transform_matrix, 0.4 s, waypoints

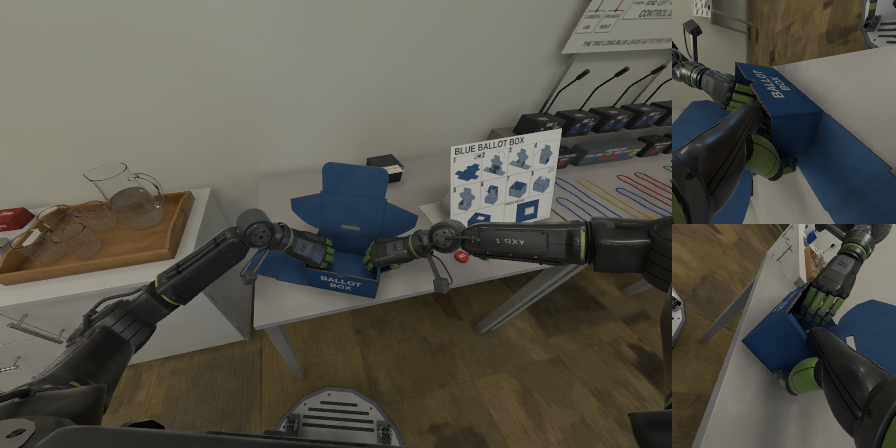R 454 -93 27, 22 8 -97, -1 100 8, 3, tips 17 41 122, 24 59 125, 5 58 125, -12 56 121, -27 59 108. L 472 89 49, 56 -2 -83, 27 95 16, 37, tips 15 -21 124, 21 -73 125, 4 -73 125, -12 -73 122, -28 -76 110. Base. Head 3 46. Camera 102 5 572, 69 4 -72, 6 -100 0
right matrix: -0.976 -0.013 0.219 0.454 0.005 0.997 0.082 -0.093 -0.219 0.081 -0.972 0.027; gripper: 0.003; thumb: 0.017 0.041 0.122; index: 0.024 0.059 0.125; middle: 0.005 0.058 0.125; ring: -0.012 0.056 0.121; little: -0.027 0.059 0.108
left matrix: -0.783 0.272 0.560 0.472 0.316 0.949 -0.018 0.089 -0.536 0.163 -0.828 0.049; gripper: 0.037; thumb: 0.015 -0.021 0.124; index: 0.021 -0.073 0.125; middle: 0.004 -0.073 0.125; ring: -0.012 -0.073 0.122; little: -0.028 -0.076 0.110
base: 0.000 0.000 0.000
head: 0.060 0.804

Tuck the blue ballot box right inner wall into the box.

right matrix: -0.975 -0.012 0.221 0.455 0.002 0.998 0.065 -0.094 -0.222 0.063 -0.973 0.025; gripper: 0.000; thumb: 0.019 0.074 0.103; index: 0.019 0.035 0.114; middle: 0.005 0.048 0.119; ring: -0.012 0.053 0.119; little: -0.027 0.058 0.108
left matrix: -0.788 0.273 0.552 0.460 0.312 0.950 -0.026 0.090 -0.531 0.152 -0.833 0.106; gripper: 0.047; thumb: 0.015 -0.013 0.124; index: 0.021 -0.080 0.125; middle: 0.004 -0.080 0.125; ring: -0.012 -0.081 0.122; little: -0.028 -0.083 0.110
